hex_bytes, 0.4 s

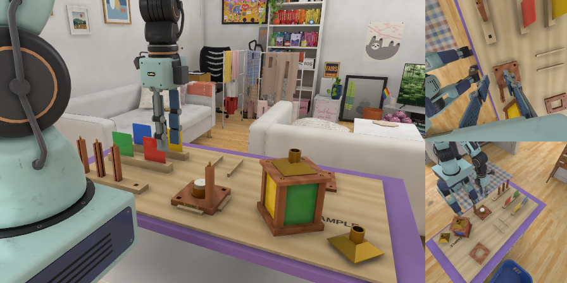R -100 232 653, 1 100 0, 42 0 91, 40. Base. Camera 406, 0 34 94, 100 0 0

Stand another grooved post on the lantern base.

C8382D7E880D8047E6B55800800800
